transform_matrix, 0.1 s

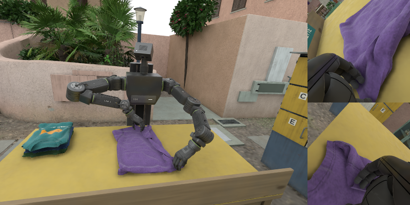R 296 -45 809, 1 2 -100, 25 97 2, 36, tips 13 15 104, 18 64 105, 4 63 105, -10 64 102, -23 65 92. L 655 130 793, 0 -2 -100, -11 99 -2, 26, tips 13 -20 104, 18 -58 105, 3 -58 105, -10 -59 102, -23 -60 92. Base. Camera 1220 -166 1329, -92 22 -32, 21 98 7
right matrix: -0.968 0.253 0.006 0.296 0.253 0.967 0.020 -0.045 -0.001 0.021 -1.000 0.809; gripper: 0.036; thumb: 0.013 0.015 0.104; index: 0.018 0.064 0.105; middle: 0.004 0.063 0.105; ring: -0.010 0.064 0.102; little: -0.023 0.065 0.092
left matrix: -0.994 -0.107 0.004 0.655 -0.107 0.994 -0.015 0.130 -0.003 -0.016 -1.000 0.793; gripper: 0.026; thumb: 0.013 -0.020 0.104; index: 0.018 -0.058 0.105; middle: 0.003 -0.058 0.105; ring: -0.010 -0.059 0.102; little: -0.023 -0.060 0.092
base: 0.000 0.000 0.000

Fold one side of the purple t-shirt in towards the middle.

right matrix: -0.970 0.245 0.004 0.293 0.245 0.969 0.023 -0.045 0.002 0.024 -1.000 0.810; middle: 0.003 0.064 0.105; ring: -0.010 0.063 0.102
left matrix: -0.994 -0.107 0.003 0.656 -0.107 0.994 -0.015 0.129 -0.002 -0.015 -1.000 0.790; gripper: 0.018; thumb: 0.012 -0.024 0.104; index: 0.018 -0.055 0.105; middle: 0.003 -0.053 0.105; ring: -0.010 -0.055 0.102; little: -0.023 -0.055 0.092
